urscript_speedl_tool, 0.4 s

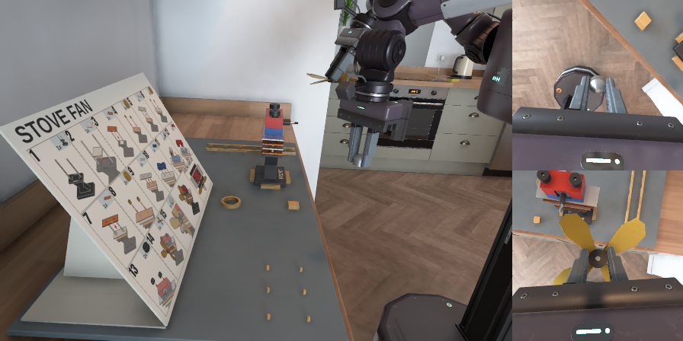R 208 109 891, -48 87 -9, -20 0 98, 26. L 222 237 620, 0 100 0, -57 0 82, 23. Base. Camera 381, 2 40 91, 100 -5 0

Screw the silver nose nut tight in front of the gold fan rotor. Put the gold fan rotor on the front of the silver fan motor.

speedl(in_tool([0.008, -0.028, 0.029, -0.02, 0.20, -0.76]), a=5) # right
rq_move(255) # right
speedl(in_tool([0.019, 0.025, -0.038, -0.32, 0.31, -0.63]), a=5) # left
rq_move(255) # left
set_base([0.000, 0.000, 0.000])
